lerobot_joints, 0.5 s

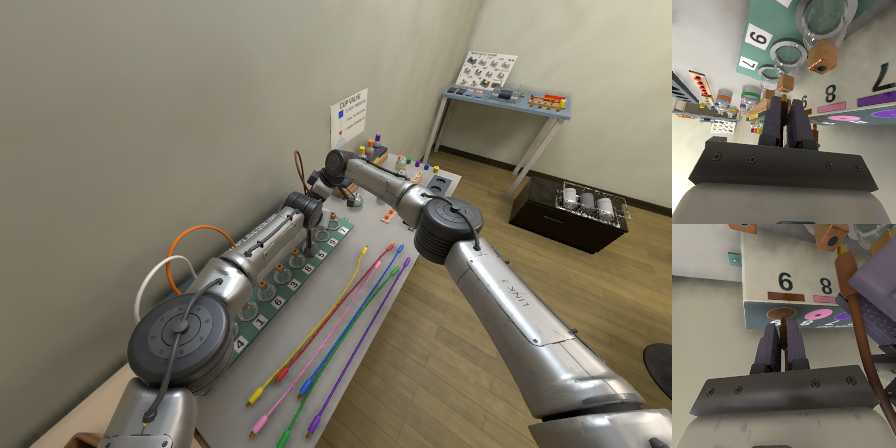R joints 86 22 -89 37 113 -59 -47, 780 -204 136, 35 48 -81, -81 58 -1, 12. L joints 88 -17 -105 34 92 -44 14, 697 -196 108, 45 -38 -80, 65 76 1, 12. Torso joints 423. Base. Camera 232 -34 612, 62 -30 -73, -43 -90 0
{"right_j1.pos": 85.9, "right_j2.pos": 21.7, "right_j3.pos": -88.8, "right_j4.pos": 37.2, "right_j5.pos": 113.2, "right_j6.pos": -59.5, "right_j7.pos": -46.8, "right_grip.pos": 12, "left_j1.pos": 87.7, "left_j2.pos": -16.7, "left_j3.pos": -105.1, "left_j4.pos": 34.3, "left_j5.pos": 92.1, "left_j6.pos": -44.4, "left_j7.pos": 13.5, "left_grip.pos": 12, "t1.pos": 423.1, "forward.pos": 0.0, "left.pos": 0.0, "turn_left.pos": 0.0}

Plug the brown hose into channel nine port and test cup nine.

{"right_j1.pos": 85.2, "right_j2.pos": 21.0, "right_j3.pos": -88.3, "right_j4.pos": 35.5, "right_j5.pos": 113.4, "right_j6.pos": -59.9, "right_j7.pos": -47.9, "right_grip.pos": 0, "left_j1.pos": 87.0, "left_j2.pos": -16.9, "left_j3.pos": -105.3, "left_j4.pos": 33.8, "left_j5.pos": 91.5, "left_j6.pos": -44.0, "left_j7.pos": 14.1, "left_grip.pos": 0, "t1.pos": 423.1, "forward.pos": 0.0, "left.pos": -0.1, "turn_left.pos": 0.0}
